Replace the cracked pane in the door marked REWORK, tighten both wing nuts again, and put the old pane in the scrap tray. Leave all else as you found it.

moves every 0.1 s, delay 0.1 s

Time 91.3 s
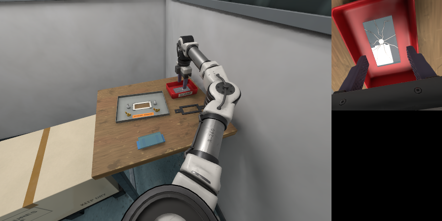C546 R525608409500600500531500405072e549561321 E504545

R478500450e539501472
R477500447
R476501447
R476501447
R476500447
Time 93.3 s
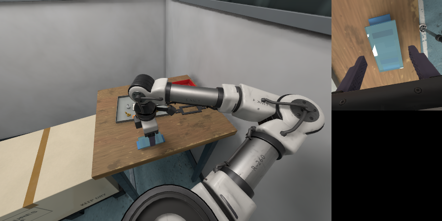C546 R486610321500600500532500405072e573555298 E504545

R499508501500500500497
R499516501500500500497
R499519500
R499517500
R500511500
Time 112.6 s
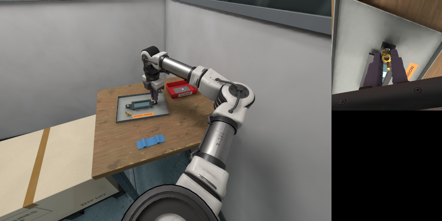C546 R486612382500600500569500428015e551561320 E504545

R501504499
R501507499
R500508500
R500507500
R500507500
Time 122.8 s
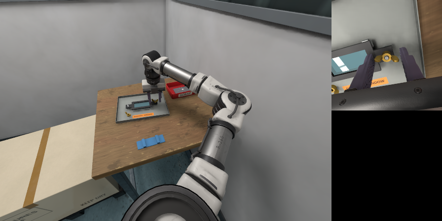C546 R487616381500600500594500534044e552568320 E504545

R500501500500471500460
R500500500500486500460
R500499500500495500460
hold
R500500500500500500465
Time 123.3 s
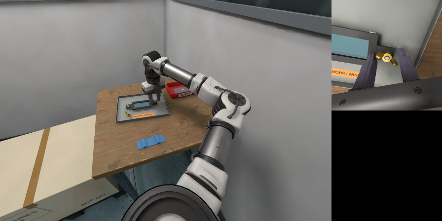C546 R487616382500600500581500559022e552569320 E504545

hold
hold
hold
R500500500500504500500
R500500500500525500500
R500500500500548500500
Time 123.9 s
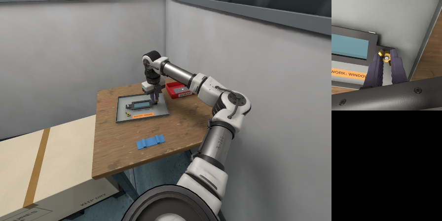C546 R487616381500600500584500554014e552568320 E504545

R500500500500560500500
R500500500500562500500
R500500500500562500500
R500500500500562501500
R500501500500562501500
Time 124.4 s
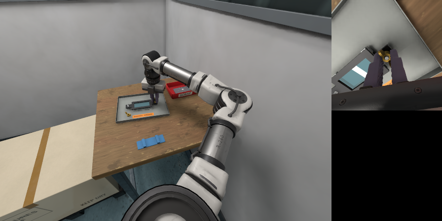C546 R487616381500600500588500452014e552566320 E504545

R500501500500562501500
R500501500500562501500
R500501500500562500500e500497499
R500501500500562500500
R500501500500562500500
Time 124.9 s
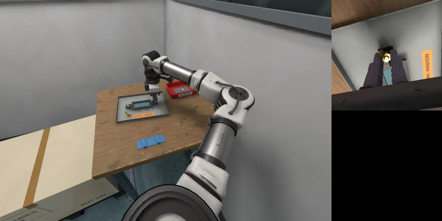C546 R487616382500600500494500400014e552563320 E504545

R501501500500562500500
R500501500500562501500
R500501500500562501500
R500501499500562500500
R500501499500562500500
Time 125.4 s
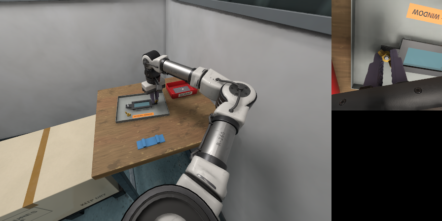C546 R487616382500600500408500462014e551558319 E504545

R500501499500562500500
R500501499500562500500
R500501499500562501500
R500501499500562501500e500493498
R500501500500562500500
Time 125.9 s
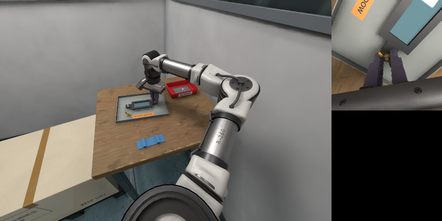C546 R487616382500600500426500567014e551553318 E504545

R499500500500562500500
R499500500500562501500
R499500500500562501500
R499500500500558501530
R499500500500537500500
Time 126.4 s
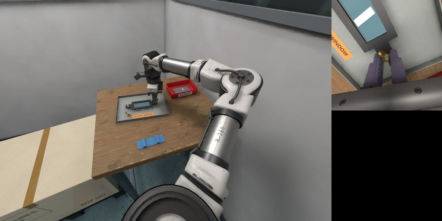C546 R487616382500600500528500596014e549547317 E504545

R499500500500514500500
hold
hold
hold
hold
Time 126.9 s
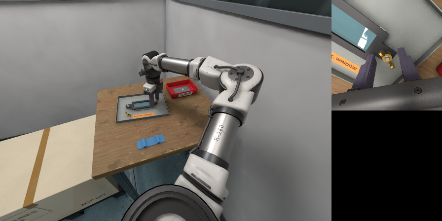C546 R487616382500600500548500587044e548546317 E504545

hold
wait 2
R501501500500476500500
R501501500500452500500
R501500500500441500500
R500499500500440500500
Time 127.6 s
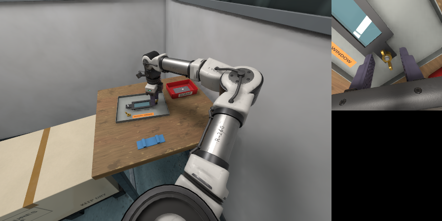C546 R487616381500600500506500600044e550549317 E504545

R500500500500439500500
R500501500500440499500
R501500500501440499500
R500500500500440500500e503513502
R500500500500440500500
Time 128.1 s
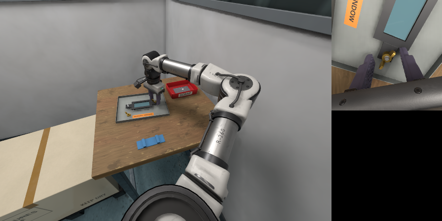C546 R487616381500600500414500551044e551555318 E504545

R500500500500439500500
R500500500500439500500
R500500500500440500500
R500500500500440499500
R500500500500440499500
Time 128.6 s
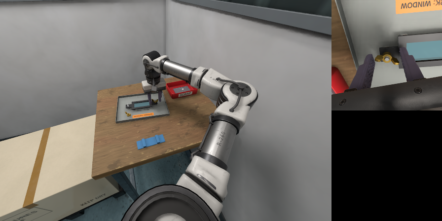C546 R487616381500600500415500447044e552560319 E504545

R500500500500440500500
R500501500500440500500
R500500500500440500500
R500500500500439500500
R500500500500439500500
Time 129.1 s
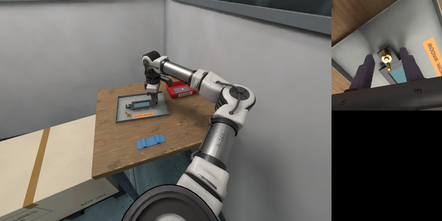C546 R487616381500600500508500400044e552564320 E504545

R500500500500440499500
R500500500500440499500
R500500500500440500500
R500500500500440500500
R500500500500440499500
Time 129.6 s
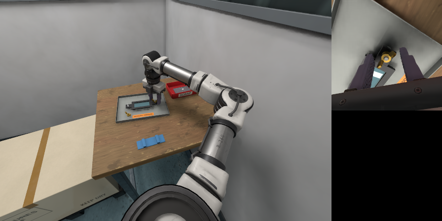C546 R487616381500600500592500461044e553566320 E504545

R500500500500439499500
R500500500500442500500
R500500500500455500500e500507501
R500500500500471500460
R500501500500486500460
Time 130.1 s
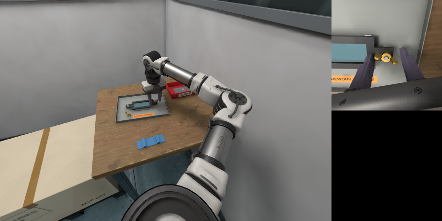C546 R487616381500600500585500553044e552569320 E504545

R500500500500495499460
R500500500500499499465
hold
hold
R500500500500505500500
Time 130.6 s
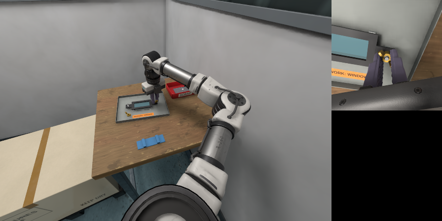C546 R487616381500600500580500559014e552569321 E504545

R500500500500526501500
R500500500500548501500
R500500500500559501500
R500500500500561501500
R500500500500562501500
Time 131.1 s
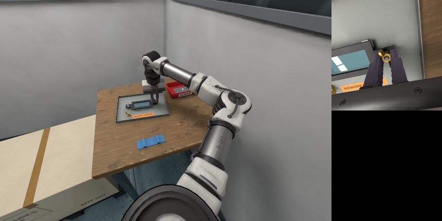C546 R487616381500600500600500495014e552567320 E504545

R501500500500562501500
R501500500500562500500
R501500500500562500500
R501500500500563500500
R501500500500563500500e500496499
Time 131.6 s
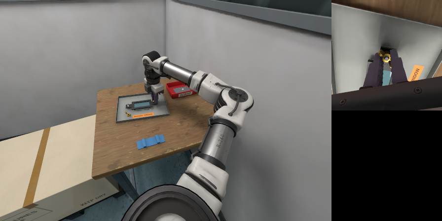C546 R487616381500600500539500408014e552564320 E504545

R501500500500562500500
R501500500500562500500
R501500500501562501500
R501500500501562501500
R501500500500562500500
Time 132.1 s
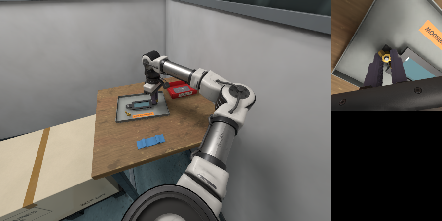C546 R487616382500600500434500425014e552560319 E504545

R501500500500562500500
R500500500500562500500
R500500500500562500500e499494499
R500500500500562501500
R500500500500562501500
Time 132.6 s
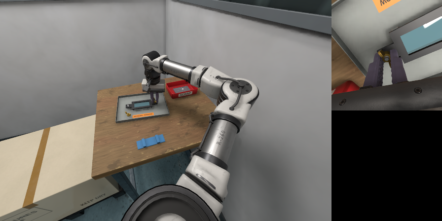C546 R487616382500600500404500527014e551556319 E504545

R500500500500562501500
R500500500500562501500
R500500500500562500500
R500500500500562500500
R500500500500562500500
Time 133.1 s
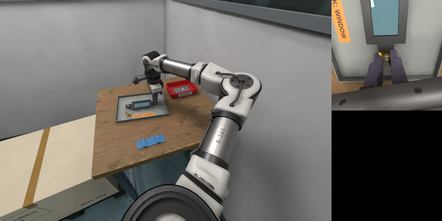C546 R487616382500600500483500599014e550550318 E504545

R500500500500558501530
R500500500500537501500
R500500500500514500500
hold
R500500500500500500500
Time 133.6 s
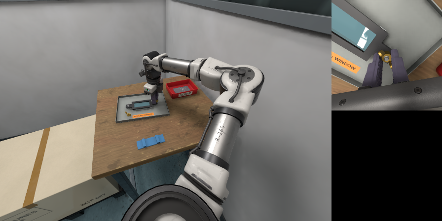C546 R487616381500600500548500588031e549546317 E504545

hold
hold
hold
R500500500500476500500
R500500500500451500500
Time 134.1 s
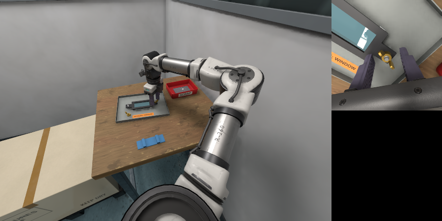C546 R487616381500600500537500593044e549547317 E504545

R500500500500441500500
R500500500500440499500e504515503
R500499500501440499500
R500500500500440500500
R500500500500440500500
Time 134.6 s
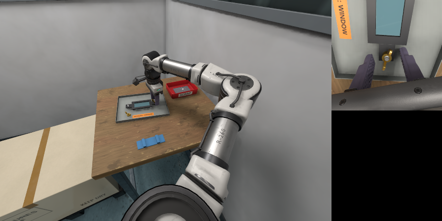C546 R487616381500600500435500576044e551554318 E504545

R500500500500439499500
R500500500500439499500
R500501500500440500500
R500500500500440500500
R500500500500440500500
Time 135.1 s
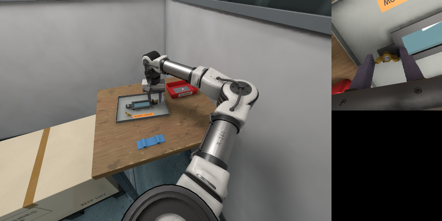C546 R487616381500600500403500477044e552559319 E504545

R500500500500440499500
R500500500500440499500
R500500500500440500500
R500500500500440500500
R500500500500440500500
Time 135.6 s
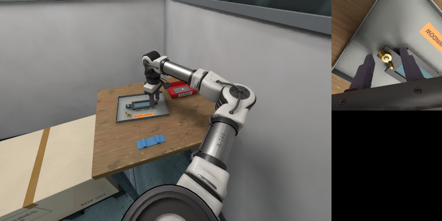C546 R487616381500600500475500403044e552563319 E504545

R500500500500439499500
R500501500500439499500
R500500500500440500500
R500500500500440500500
R500500500500440499500
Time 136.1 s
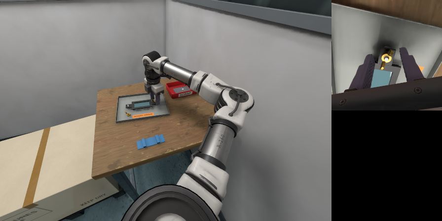C546 R487616381500600500575501434044e553565320 E504545

R500500500500440499500
R500500500500440500500
R501500500500440500500e500507501
R500500500500442499500
R500500500500455499500
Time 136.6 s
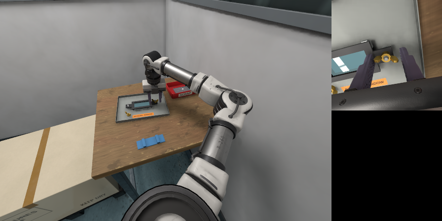C546 R487616381500600500594500535044e553568320 E504545

R500500500500471500460
R500500500500486500460
R500500500500495500460
hold
R500500500500500500466
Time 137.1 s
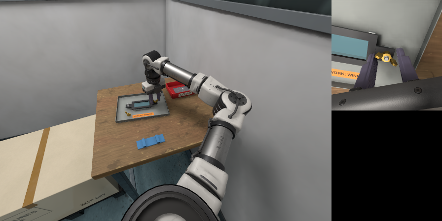C546 R487616381500600500581500559020e553568320 E504545

hold
hold
hold
R500500500500504500500
R500500500500524500500
R500501500500546500500
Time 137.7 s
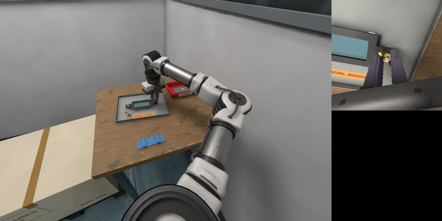C546 R487616381500600500584500555014e553568320 E504545

R500501500500557500500
R500501500500559500500
R500501500500559501500e500498500
R500501500500559501500
R500501500500559501500
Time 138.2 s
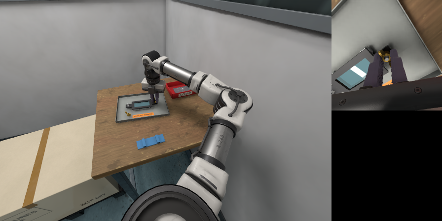C546 R487616381500600500590500457014e552566320 E504545

R500501500500559501500
R500501500500559501500
R500501500500559501500
R500501500500559500500e501498499
R500501500500559500500
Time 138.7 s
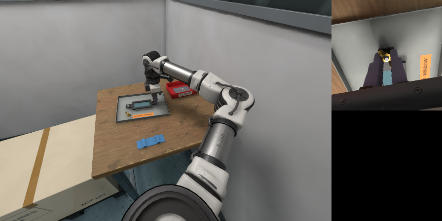C546 R487616382500600500505500400014e552563320 E504545

R500501500500560500500
R500501500500560500500
R500501500500559501500
R500501500500559501500
R500501500500559500500
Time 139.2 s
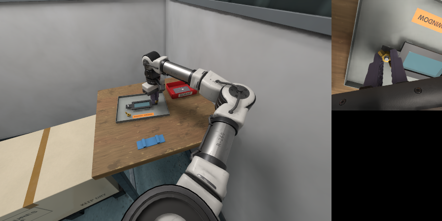C546 R487617382500600500415500448014e552560319 E504545

R500501500500559500500
R500501500500559500500
R500501500500559500500
R500501500500559500500
R500501500500558501500
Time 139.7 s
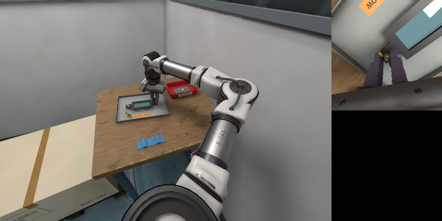C546 R487617382500600500413500550014e551555319 E504545

R500501500500551501500
R500501500500542500500e499496499
R500501500500534500500
R500501500500527500500
R500501500500521500500
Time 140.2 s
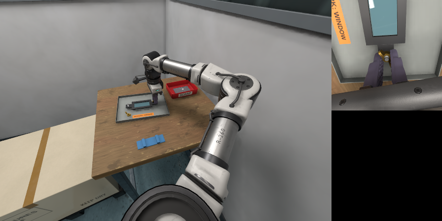C546 R487616382500600500474500597014e551552318 E504545

R500501500500516500500
R500501500500510500500
hold
hold
R500501500500501500522
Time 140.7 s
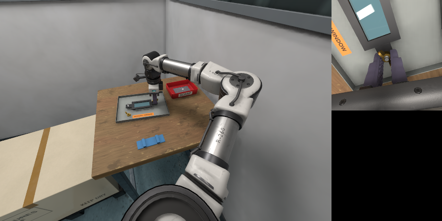C546 R487617381500600500493500600014e550551318 E504545

hold
hold
hold
hold
hold
R500499500
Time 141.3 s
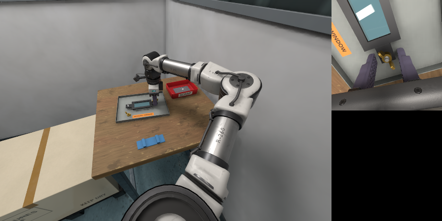C546 R487617381500600500494500600036e550551318 E504545

hold
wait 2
R500492500
R500485500500499500496
R498482498500495500500
R494486496500487500500
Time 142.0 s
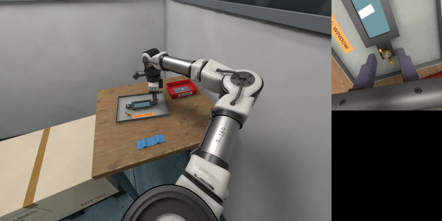C546 R487612381500600500491500600033e550549317 E504545

R487492492500473500500
R481497488500459500500
R476500486500449500500
R474500484500445500500
R473500483500444500500
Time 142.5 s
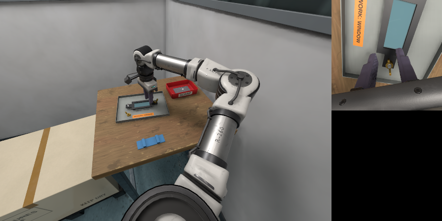C546 R477610375500600500426500567032e548551319 E504545

R474500484500443499500
R474500484500443499500
R474501484500443500500
R474500483500443501500e490513509
R475500483500444500500
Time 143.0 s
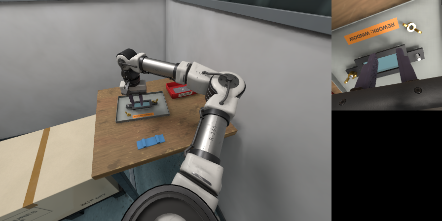C546 R463609366500600500405500470032e542556324 E504545

R475500485500447500500
R478501487500453500500
R485503490500466500500
R491505494500481500500
R496504498500492500500
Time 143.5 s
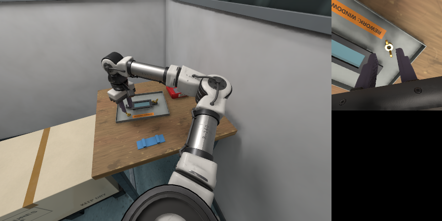C546 R453611360500600500448500415032e537559327 E504545

hold
hold
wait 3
R501500500
hold
hold
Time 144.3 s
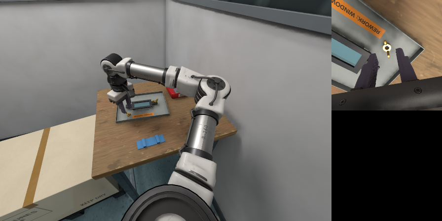C546 R453611360500600500449500414032e537560327 E504545

hold
R500505500
R500510500500501500500
R500517500
R500520500
R500518500
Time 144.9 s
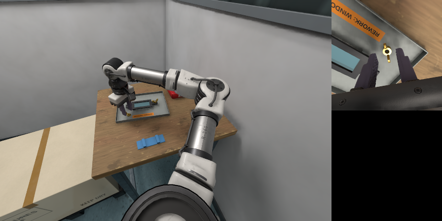C546 R453617360500600500448500414032e537562328 E504545

R500513500
hold
hold
R500500500
R500500500500500500468
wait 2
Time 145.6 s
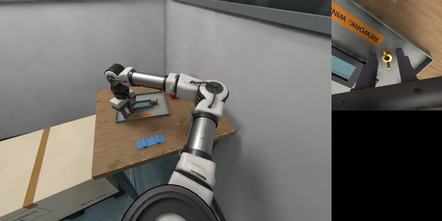C546 R453621360500600500448500414032e537564328 E504545

hold
hold
hold
hold
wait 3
R500494500
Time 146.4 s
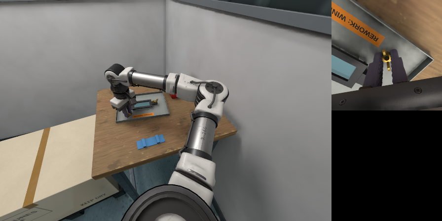C546 R453621360500600500448500414015e537564328 E504545

R500487500
R500479500500498500500
R500475502500492500500
R499481507500479500500
R498492511500465499500
